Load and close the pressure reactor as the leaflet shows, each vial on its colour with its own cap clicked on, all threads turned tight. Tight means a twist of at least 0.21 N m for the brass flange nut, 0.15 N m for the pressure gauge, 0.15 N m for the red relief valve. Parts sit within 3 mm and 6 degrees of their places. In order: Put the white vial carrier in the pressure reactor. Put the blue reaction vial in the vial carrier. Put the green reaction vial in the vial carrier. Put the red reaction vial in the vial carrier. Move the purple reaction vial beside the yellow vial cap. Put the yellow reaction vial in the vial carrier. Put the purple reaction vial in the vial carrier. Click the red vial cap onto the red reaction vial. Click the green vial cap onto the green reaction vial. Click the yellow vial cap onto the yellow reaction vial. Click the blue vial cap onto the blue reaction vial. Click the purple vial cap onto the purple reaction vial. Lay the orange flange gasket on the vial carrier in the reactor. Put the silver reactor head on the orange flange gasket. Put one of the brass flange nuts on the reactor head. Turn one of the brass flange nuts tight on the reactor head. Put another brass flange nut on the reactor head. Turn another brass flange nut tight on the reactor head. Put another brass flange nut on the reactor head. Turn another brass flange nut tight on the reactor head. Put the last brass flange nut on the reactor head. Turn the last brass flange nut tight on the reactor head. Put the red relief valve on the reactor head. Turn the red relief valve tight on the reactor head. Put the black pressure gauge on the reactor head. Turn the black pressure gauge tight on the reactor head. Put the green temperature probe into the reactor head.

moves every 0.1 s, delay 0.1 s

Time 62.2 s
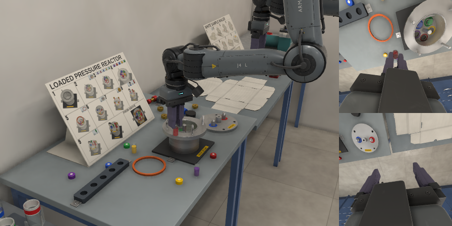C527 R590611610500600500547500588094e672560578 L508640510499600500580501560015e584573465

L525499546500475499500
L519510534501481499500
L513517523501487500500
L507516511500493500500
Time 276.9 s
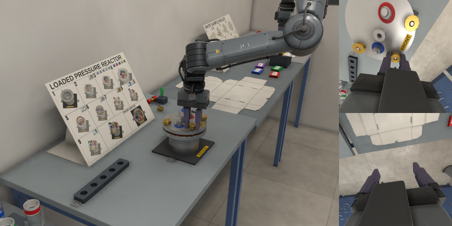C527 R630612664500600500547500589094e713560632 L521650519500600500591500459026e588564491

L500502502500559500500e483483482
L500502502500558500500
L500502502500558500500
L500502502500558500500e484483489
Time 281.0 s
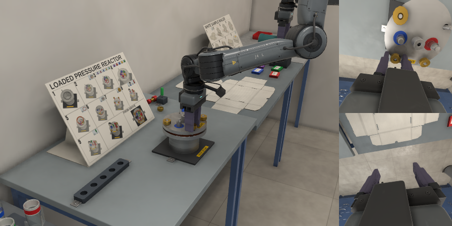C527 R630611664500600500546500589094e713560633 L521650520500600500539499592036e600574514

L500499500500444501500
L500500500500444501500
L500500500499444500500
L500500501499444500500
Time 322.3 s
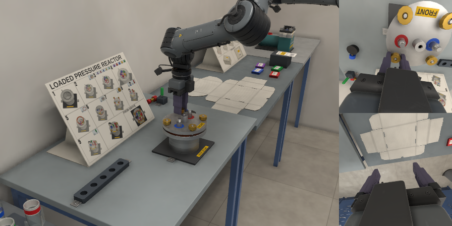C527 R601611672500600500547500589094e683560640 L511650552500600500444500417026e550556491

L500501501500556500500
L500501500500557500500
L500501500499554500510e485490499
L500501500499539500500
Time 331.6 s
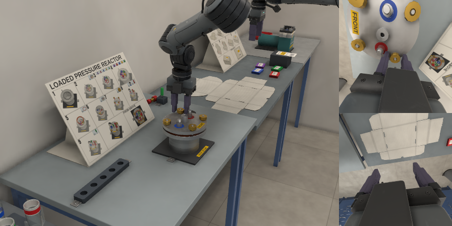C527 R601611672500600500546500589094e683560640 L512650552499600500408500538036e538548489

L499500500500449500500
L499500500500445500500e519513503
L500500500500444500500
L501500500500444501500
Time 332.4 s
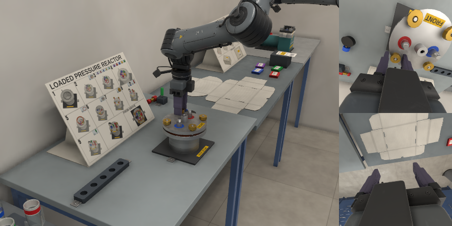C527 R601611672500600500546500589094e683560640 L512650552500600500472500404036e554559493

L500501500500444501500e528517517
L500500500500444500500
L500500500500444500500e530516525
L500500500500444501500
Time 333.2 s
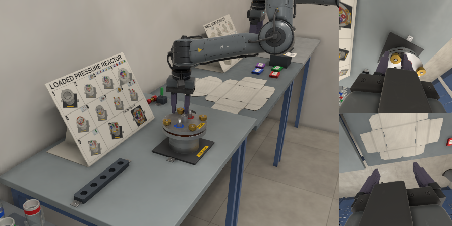C527 R601611672500600500546500589094e683560640 L512651552500600500597500477036e580572513

L499499501500445501500
L499499500500445501500
L500500500500445501500
L500500500499445501500
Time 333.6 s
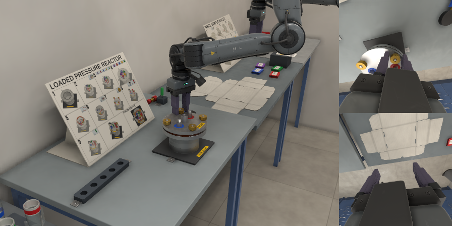C527 R601611672500600500546500589094e683560640 L512651552500600500573500568036e591574525

L500500500499445501500
L499499501500444501500
L500500500500447500464
L500500500500461500500
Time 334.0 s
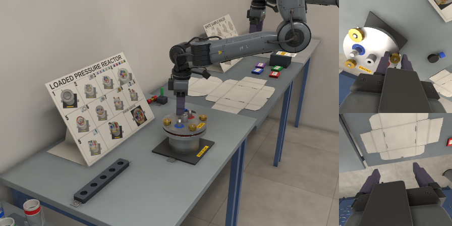C527 R601611672500600500546500589094e683560640 L512651552500600499496500600036e596573530

L499500500500477501500
L499500500500490501500
L500500500
hold
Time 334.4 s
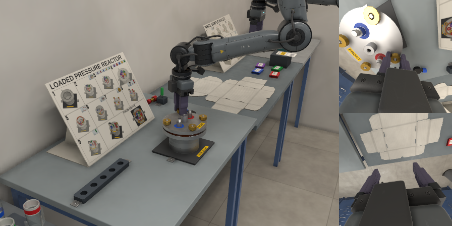C527 R601611672500600500546500589094e683560640 L512651551500600499456500590027e598573533

hold
hold
hold
L500500501500514500500
L500500501500530500500
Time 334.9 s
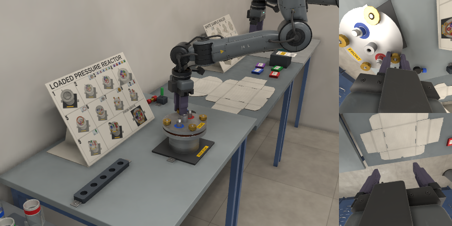C527 R601611672500600500546500589094e683560640 L512651551500600499459500591027e598573533

L499500501500543500500
L499500501500551500500
L499500501500554500500
L499500501499555500500
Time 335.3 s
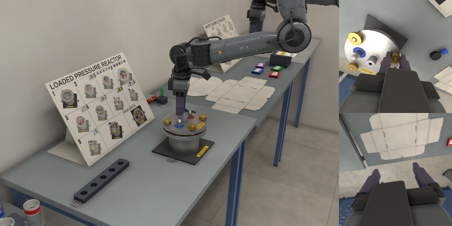C527 R601611672500600500546500589094e683560640 L512651551500600500526500597027e596573529

L499500501499555500500
L499500501499555500500
L499500501499555500500
L499500501500555500500e474497474
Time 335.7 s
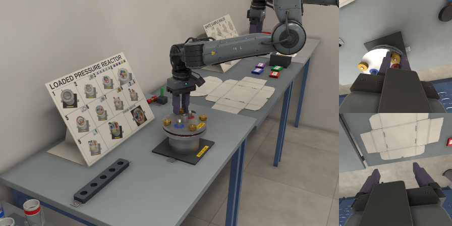C527 R601611672500600500546500589094e683560640 L512651551500600500584500554027e590574523

L499500501500555500500
L499500501500556500500
L499500501499556500500
L499500501499555500500e468487472
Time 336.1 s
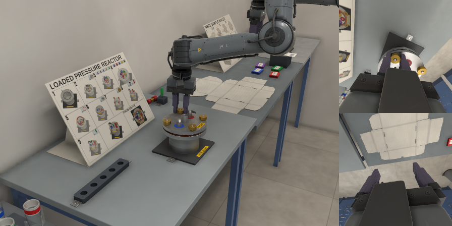C527 R601611672500600500546500589094e683560640 L512651551500600500596500472027e578571510

L499500501500554500500
L499500501500555499500
L499500501500555499500e470485482
L499500501500555500500
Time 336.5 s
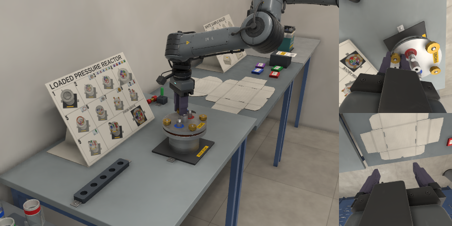C527 R601611672500600500546500589094e683560640 L512651551500600500533500406027e564564498

L499500501500555500500
L499500501500555500500e475485490
L499500501500555500500
L499500501500552500500
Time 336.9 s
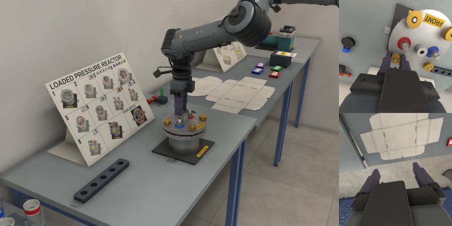C527 R601611672500600500546500589094e683560640 L512651551500600500451500413027e552558492

L499500501500538500500
L499500501500522500500
L499500501500510500500
hold
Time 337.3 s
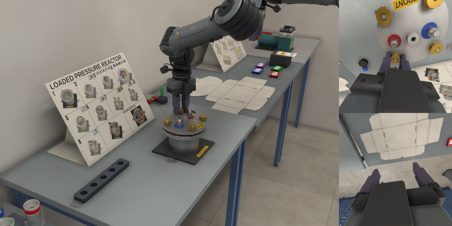C527 R601611672500600500546500589094e683560640 L512651551500600500415500447027e545553490

L499500501500501500500
hold
L499500501500501500500
L500500501500508500500
L500500501500516500500e498498500
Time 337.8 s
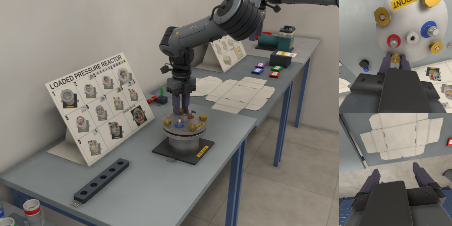C527 R601611672500600500546500589094e683560640 L512651551500600499415500448027e544553490

L500500501500523500500
L500500500500526500510
L500500500500520500509
L500500500500513500500
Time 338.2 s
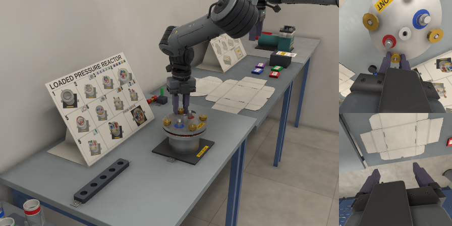C527 R601611672500600500546500589094e683560640 L512651552500600499403500477026e542551490

L500500500
hold
L500500500500501500500
hold
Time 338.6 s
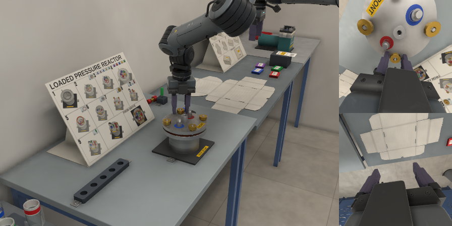C527 R601611672500600500547500589094e683560640 L512651552500600499401500488036e541550489

hold
hold
L500500500500491500500
L500500500500481500500
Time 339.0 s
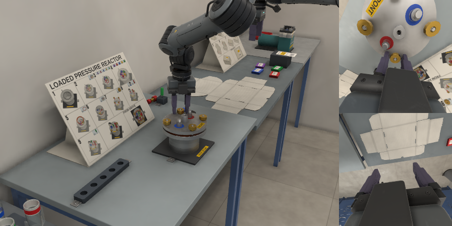C527 R601611672500600500546500589094e683560640 L511651552500600499401500487036e541550489

L501500500500468500500e512509501
L500500500500457500500
L501500500500452500500
L499500500500450501500e520512505
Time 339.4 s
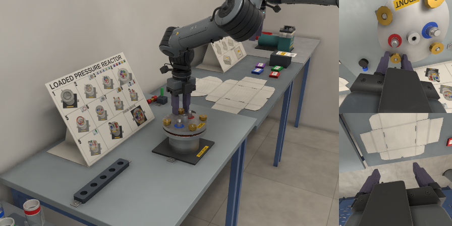C527 R601611672500600500547500589094e683560641 L512651552500600500422500438036e545553490

L500500500500449501500
L501501500500449500500
L499500500500449500500e523515512
L499500500500449500500
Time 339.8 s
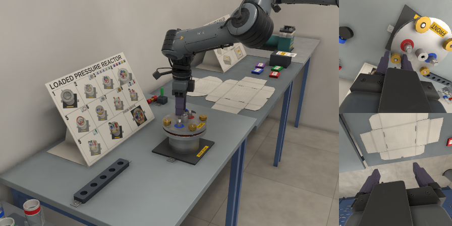C527 R601611672500600500546500589094e683560640 L512651552500600500489500401036e554559493

L501501500500450500500e526515516
L500500500499450501500
L500500501499450501500
L500498501500449500500e529515524
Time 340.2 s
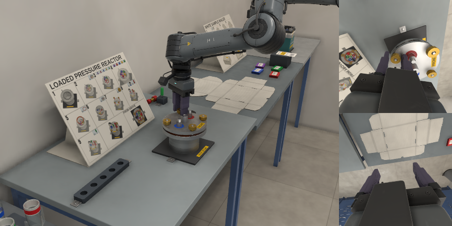C527 R601611672500600500546500589094e683560640 L512651552500600500554500416036e566566500

L500492500500449500500
L500485501500450501500e533516541
L498479501500451501500e533515556
L499477501500453500500e532511567
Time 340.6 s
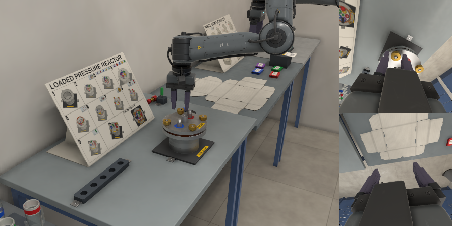C527 R601612672500600500547500589094e683560640 L511646552500600500599500488036e579572514

L500481501500464500500e525504555
L501487500499477500500e515501533
L499493499499489500500e506500513
Le501500502
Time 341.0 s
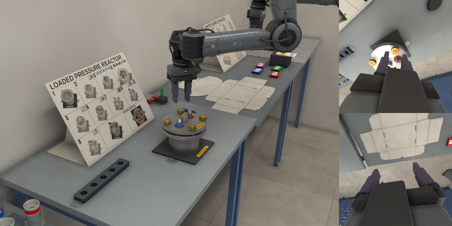C527 R601611672500600500547500589094e683560640 L512639552500600500593500536036e590575537

L499499500
L500500500500500500500
hold
B507494500
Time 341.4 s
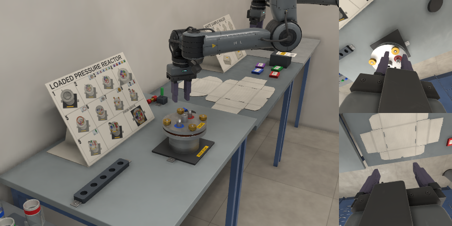C527 R601611672500600500546500589094e683560640 L512639552500600500593500536036e590575538

B520486500
B532478500
B539473500
B539472500
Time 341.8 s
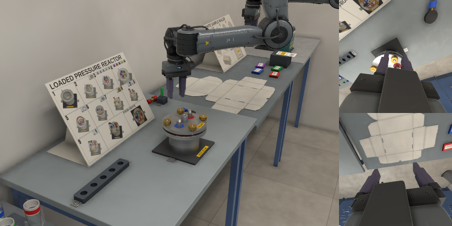C527 R595611683500600500546500589094e679560649 L506639563500600500593500536036e586575547

B533476500
B521485500
B508495500
hold
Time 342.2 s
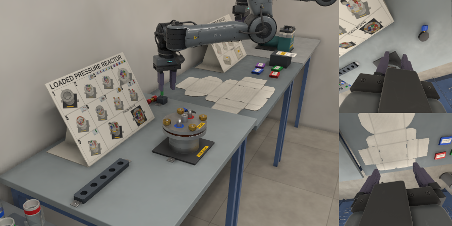C527 R588611697500600500546500589094e671560665 L499639577500600500593500536036e578575562

L501500497
hold
hold
hold
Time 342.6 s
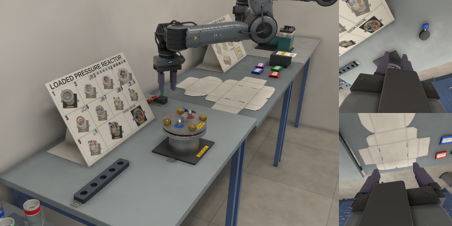C527 R589611696500600500547500589094e671560664 L499639576500600500593500536036e578575562

L498503506500493500492
L495507515500484500500
L490512527500472500500
L487516537500461500500
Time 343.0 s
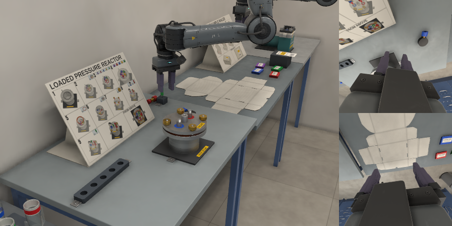C527 R589611696500600500546500589094e671560664 L498641581500600500585500552036e577575559

L485519543500454501500
L484520546501451501500
L483521547501450501500
L483521547500450501500
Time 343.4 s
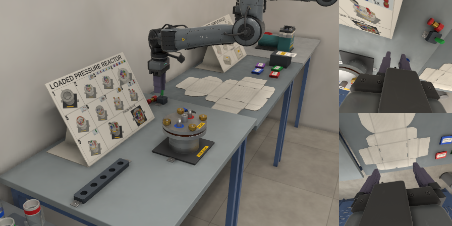C527 R589611696500600500546500589094e671560665 L492648597501600500539500592028e567576556

L483520546500450501500
L483520547501450501500
L484519546501452501500
L486518542501456500500
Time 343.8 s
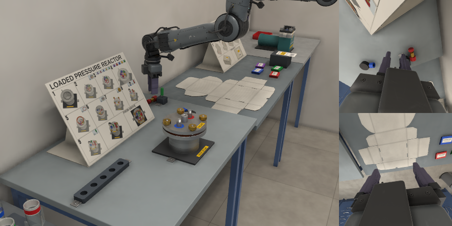C527 R589611696500600500546500589094e671560665 L483659620500600500455500589028e555575568

L489516531500467500500
L493513519500480501500
L497511509500490501500
L499509503
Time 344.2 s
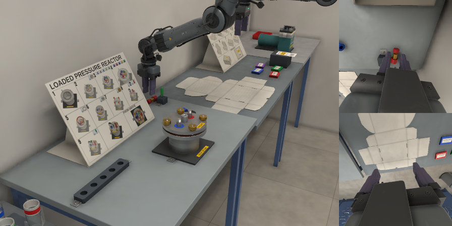C527 R588611696500600500546500589094e671560665 L479666632500600500422500562028e546571585

L499505501
L500502501501500500500
L501502500
L501501500500500500500
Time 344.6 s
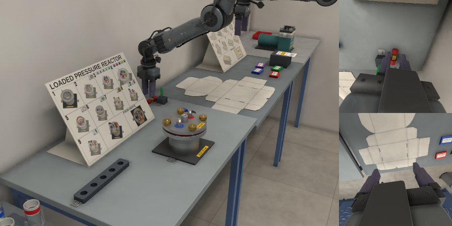C527 R589611696500600500546500589094e671560665 L479668633500600500420500561028e544570587

L500500500
hold
L500501500
L500506500500501500500
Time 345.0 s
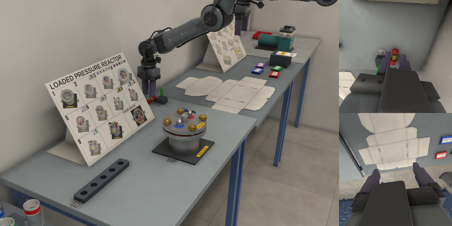C527 R589611696500600500546500589094e671560665 L479668633500600500421500561028e544570587

L500512500
L500515500500502500500
L501516500
L501514500500502500500
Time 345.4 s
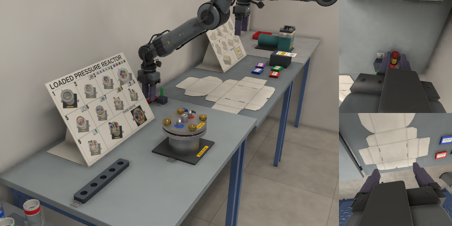C527 R589611696500600500547500589094e671560665 L479673633500600500422500562028e541569588

L500509500
L500505500
L500503500
hold
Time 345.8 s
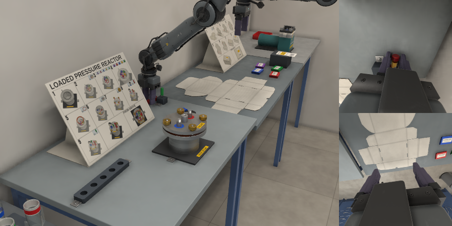C527 R588611696500600500546500589094e671560665 L479677633500600500423500564028e537567590

hold
L500500500500500500472
L500500500
hold
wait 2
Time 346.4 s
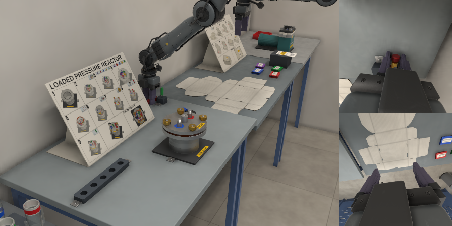C527 R589611696500600500546500589094e671560665 L479678633500600500423500564028e537567591

hold
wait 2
L500492500
L500482500
L500468499500501501500e523513481
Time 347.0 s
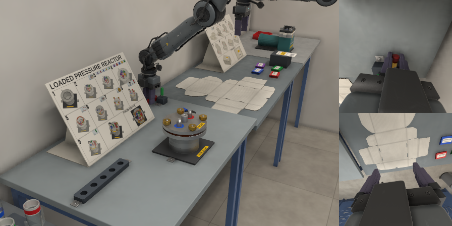C527 R588611696500600500546500589094e671560665 L479677633500600500423500564020e538568590

L501456496500502502500e527514474
L505457488502505506500e534514466
L509464478504509511500e540513455
L515475465505514517500e548510440
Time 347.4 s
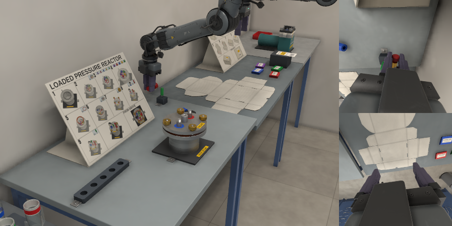C527 R588611696500600500546500589094e671560664 L480659630495600502425495566020e551574579

L518483455505519523500e554502428
L520486450504520526500e551491421
L520485451503520528500
L519484451502520529500
